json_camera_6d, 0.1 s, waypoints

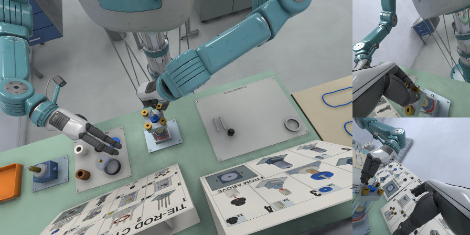R -187 58 512, 55 46 70, 67 27 -69, 96, tips 15 -12 123, 21 106 124, 4 106 125. L -55 -34 571, 10 43 90, 97 17 -19, 6, tips 16 -31 124, 16 -58 126, 6 -45 62. Base. Camera 669, -10 -43 -90
{"right": {"position": [-0.187, 0.058, 0.512], "rotation": [0.509, -0.847, 0.154, 0.666, 0.275, -0.694], "gripper": 0.096, "thumb": [0.015, -0.012, 0.123], "index": [0.021, 0.106, 0.124], "middle": [0.004, 0.106, 0.125]}, "left": {"position": [-0.055, -0.034, 0.571], "rotation": [0.239, -0.885, 0.400, 0.966, 0.174, -0.192], "gripper": 0.006, "thumb": [0.016, -0.031, 0.124], "index": [0.016, -0.058, 0.126], "middle": [0.006, -0.045, 0.062]}, "base": [0.000, 0.000, 0.000]}

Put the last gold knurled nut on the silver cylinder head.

{"right": {"position": [-0.187, 0.059, 0.512], "rotation": [0.510, -0.847, 0.154, 0.666, 0.275, -0.694], "gripper": 0.096, "thumb": [0.015, -0.012, 0.123], "index": [0.021, 0.106, 0.124], "middle": [0.004, 0.106, 0.125]}, "left": {"position": [-0.054, -0.030, 0.578], "rotation": [0.231, -0.886, 0.402, 0.968, 0.167, -0.188], "gripper": 0.000, "thumb": [0.016, -0.045, 0.120], "index": [0.018, -0.044, 0.121], "middle": [0.006, -0.045, 0.062]}, "base": [0.000, 0.000, 0.000]}
